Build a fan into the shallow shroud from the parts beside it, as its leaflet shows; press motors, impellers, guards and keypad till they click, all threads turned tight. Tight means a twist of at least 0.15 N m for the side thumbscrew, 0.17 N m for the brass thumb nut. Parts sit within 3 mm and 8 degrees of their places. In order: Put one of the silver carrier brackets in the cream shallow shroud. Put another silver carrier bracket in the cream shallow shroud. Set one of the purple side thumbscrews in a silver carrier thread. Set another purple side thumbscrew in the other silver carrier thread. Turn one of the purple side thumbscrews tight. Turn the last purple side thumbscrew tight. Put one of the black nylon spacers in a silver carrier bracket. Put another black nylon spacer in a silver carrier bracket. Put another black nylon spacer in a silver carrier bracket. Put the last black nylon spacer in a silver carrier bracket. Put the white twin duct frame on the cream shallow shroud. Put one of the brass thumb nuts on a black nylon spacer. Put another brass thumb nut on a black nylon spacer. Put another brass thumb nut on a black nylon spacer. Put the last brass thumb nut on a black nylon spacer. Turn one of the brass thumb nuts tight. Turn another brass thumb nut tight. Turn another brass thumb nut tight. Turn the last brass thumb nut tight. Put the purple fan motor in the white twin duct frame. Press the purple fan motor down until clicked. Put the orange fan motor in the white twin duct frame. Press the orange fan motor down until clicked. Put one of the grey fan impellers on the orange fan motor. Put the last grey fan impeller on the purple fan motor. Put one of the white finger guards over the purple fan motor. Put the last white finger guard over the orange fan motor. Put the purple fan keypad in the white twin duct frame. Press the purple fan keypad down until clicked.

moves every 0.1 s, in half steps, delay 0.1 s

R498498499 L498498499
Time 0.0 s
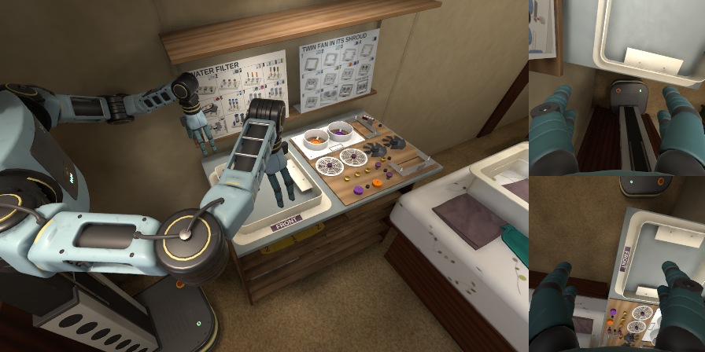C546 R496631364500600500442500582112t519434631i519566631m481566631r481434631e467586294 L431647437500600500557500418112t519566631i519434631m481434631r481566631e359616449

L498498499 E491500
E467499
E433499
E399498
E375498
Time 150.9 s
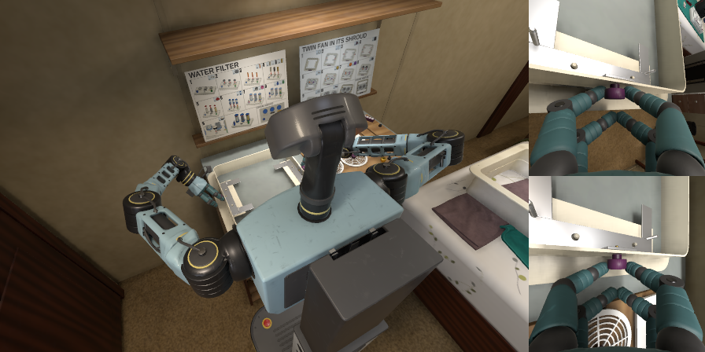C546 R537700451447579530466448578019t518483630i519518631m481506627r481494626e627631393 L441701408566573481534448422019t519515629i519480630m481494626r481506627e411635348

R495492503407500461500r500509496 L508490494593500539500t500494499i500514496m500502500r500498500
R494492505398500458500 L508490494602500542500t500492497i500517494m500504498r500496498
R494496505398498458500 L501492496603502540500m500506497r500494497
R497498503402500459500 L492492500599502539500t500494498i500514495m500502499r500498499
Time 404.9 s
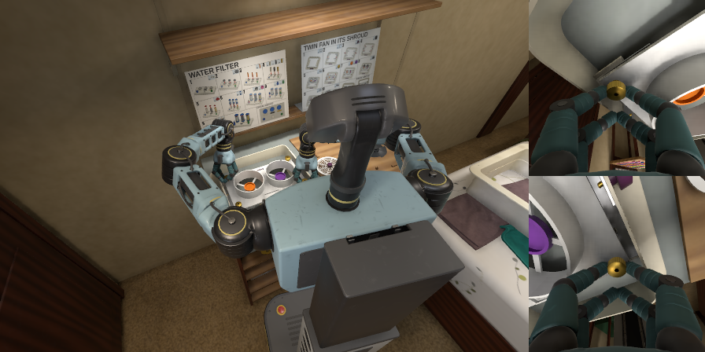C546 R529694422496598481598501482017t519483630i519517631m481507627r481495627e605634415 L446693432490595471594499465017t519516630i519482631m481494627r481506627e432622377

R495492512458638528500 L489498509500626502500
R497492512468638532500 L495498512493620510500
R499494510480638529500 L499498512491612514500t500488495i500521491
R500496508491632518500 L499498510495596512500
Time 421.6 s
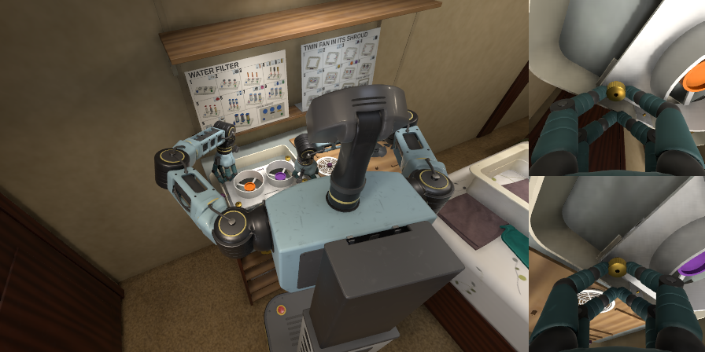C546 R532694429511596524410499544017t519484630i519518631m481506627r481495627e601627416 L445694432484597480579500439017t519516630i519482631m481495627r481506627e428621374

R509498490502594496500 L498496504498548504500
R507496488509594488500 L500498502498524502500
R505496488509590486500
R503498490507576488500 L502498500500502500500
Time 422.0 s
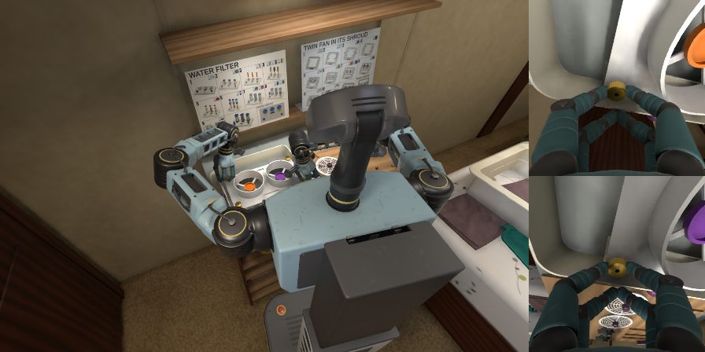C546 R533693428524596515445501583017t519484631i519518631m481506627r481495627e597629416 L444694433478596484559500419017t519516631i519483631m481495627r481506627e428621373

R502498492504558492500
R502498494502538496500
R502498496502522500500
R502498498500510500500
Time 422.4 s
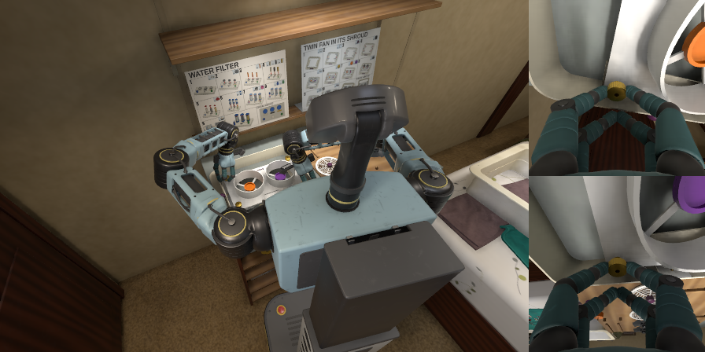C546 R534693426533594508475500597017t519484631i519518631m481506627r481495627e591630417 L444694433478596484559500419017t519516631i519483631m481495627r481506627e428621374

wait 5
R504500500
hold
hold
R504500498500524500500t500524488i500466480m500477485r500523484 L502496502498518504500t499476488i501535480m500523485r500477485
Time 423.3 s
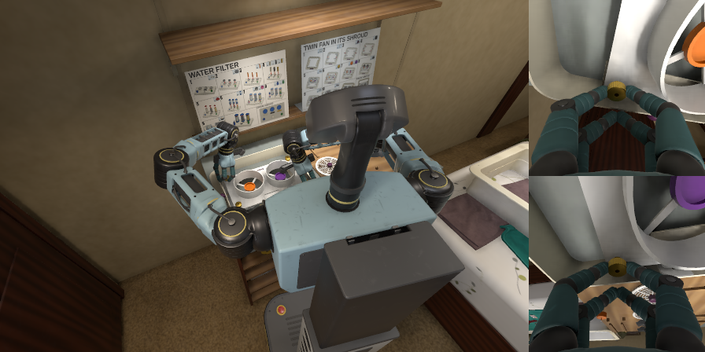C546 R534693426533594507477500597017t519484631i519517631m481506627r481495627e591630417 L444694433478596484559500419017t519516631i519483631m481495627r481506627e428621374

R506500496500546500500t500529483i500459472m500470477r500530476 L502496504498534506500t499471483i501542471m500530477r500470477e510490509
R504500494500564500500t500530483i500458471m500469477r500531476 L502496506496548508500t499470483i501542470m500530476
R504498492500570500500 L502496506498552508500i501543470r500470476
R502498492500572498500m500470477 L502496504498554508500i501543470
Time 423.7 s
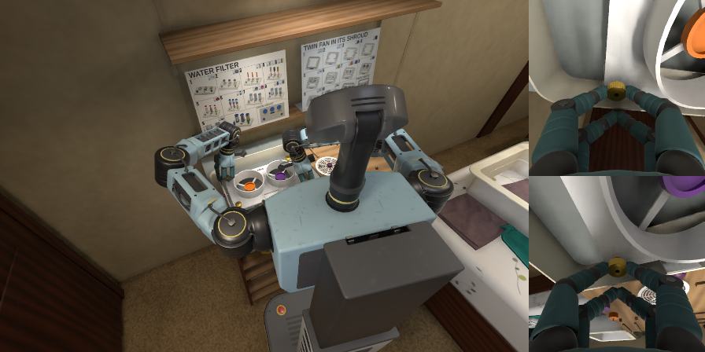C546 R534693426534594501497500600016t518485630i519517631m481505627r481496627e591631416 L444694434473595486546500411016t519515630i519483631m481495627r481505627e429620374

R502498492500568498500 L502496504498552506500
R504498494500548498500 L502496502498536504500
R504498496500526500500 L502496500500520502500
hold
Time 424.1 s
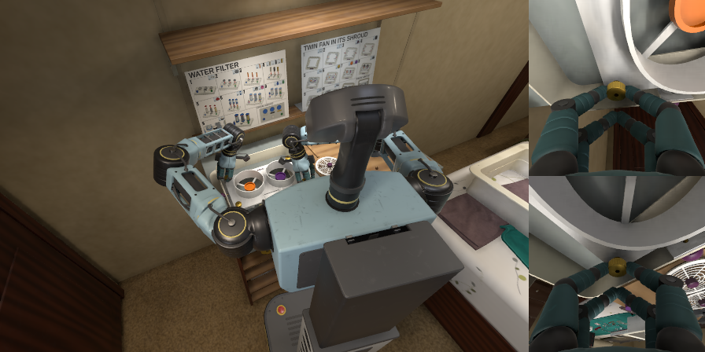C546 R534693425532594488533500594016t518485630i519517631m481505627r481496627e591633416 L444694435467594493519500402016t519515630i519483631m481496627r481505627e428619374

hold
hold
L502498500500504500500t499477489i501535480m500524484r500476484
Lt500492497i500513495m500509495r500491495
Lt500501500i500499500m500499500r500501500
